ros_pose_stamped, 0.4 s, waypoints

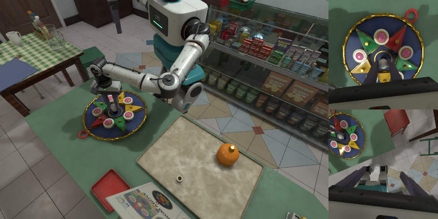R 332 -138 321, 0 0 -100, -17 -99 0, 128. L 520 181 56, 0 0 -100, 84 -55 0, 34. Base. Camera 568 815 731, -32 -55 -77, -87 49 1
right_pose: {position: {x: 0.3320, y: -0.1384, z: 0.3209}, orientation: {x: -0.997, y: 0.083, z: 0.000, w: 0.001}}
right_gripper: {position: 0.1280}
left_pose: {position: {x: 0.5198, y: 0.1812, z: 0.0564}, orientation: {x: -0.880, y: -0.476, z: 0.001, w: 0.002}}
left_gripper: {position: 0.0336}
base: {forward: 0.0000, left: 0.0000, turn_left: 0.000}

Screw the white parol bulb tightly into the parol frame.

right_pose: {position: {x: 0.3319, y: -0.1384, z: 0.3210}, orientation: {x: -0.997, y: 0.081, z: 0.000, w: 0.003}}
left_pose: {position: {x: 0.5198, y: 0.1811, z: 0.0563}, orientation: {x: -0.998, y: -0.060, z: 0.000, w: 0.002}}
left_gripper: {position: 0.0318}
base: {forward: 0.0000, left: 0.0001, turn_left: 0.000}
